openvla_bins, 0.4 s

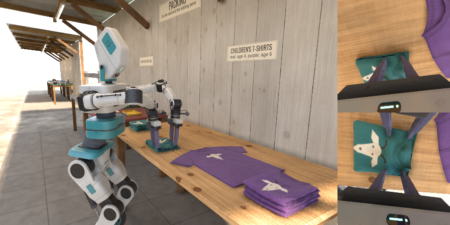R -85 209 1501, 7 97 22, 45 16 -88, 52. L 31 198 1560, -7 99 14, 45 16 -88, 52. Base. Camera 506, 0 -98 -18

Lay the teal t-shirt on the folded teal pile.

128 131 129 128 128 128 103 128 132 129 128 128 128 103 128 128 128
